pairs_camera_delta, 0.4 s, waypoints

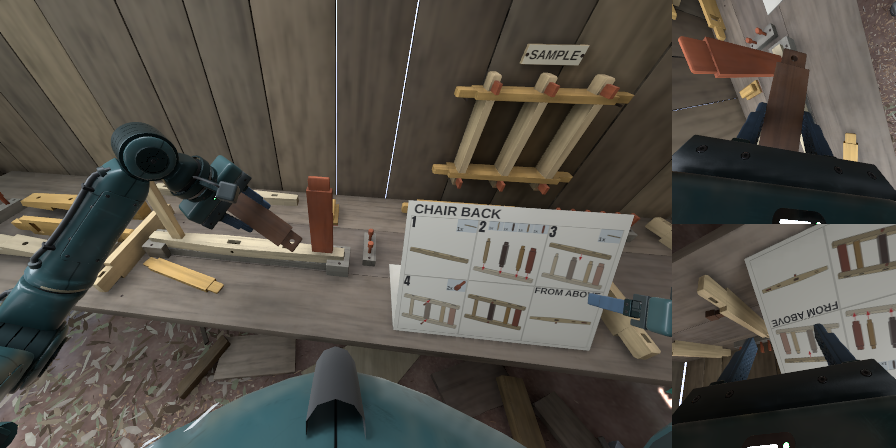R 501 142 429, 17 9 98, -97 -17 18, 80. L -162 -18 498, 41 37 84, -59 80 -6, 47. Base. Head 0 43. Camera 576, 0 -73 -68

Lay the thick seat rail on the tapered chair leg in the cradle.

R: position x=+0 y=+0 z=+0 | L: position x=-68 y=-33 z=+31 rotation rx=+19.0 ry=-2.0 rz=+24.0 grip=-10 | base forward=+0 left=+0 turn_left=+0.0
